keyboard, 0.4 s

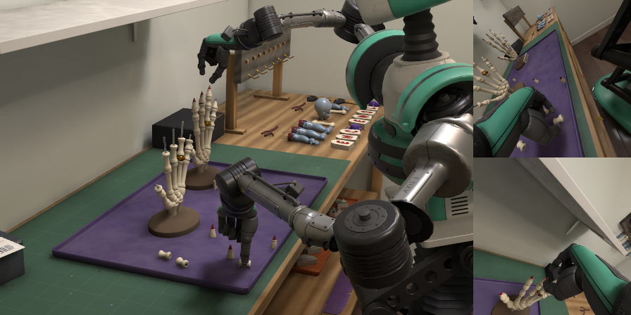R -61 342 1697, -29 92 26, -68 -39 62, 11, tips 15 29 124, 15 65 125, 6 44 74, -10 40 66, -21 39 60. L 33 609 1263, 1 100 0, -3 0 -100, 13, tips 15 -27 124, 15 -66 125, 6 -44 74, -10 -40 66, -21 -39 59. Base. Camera 644, 1 31 95, 100 -3 0

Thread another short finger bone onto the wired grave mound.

R> x1 L> f14
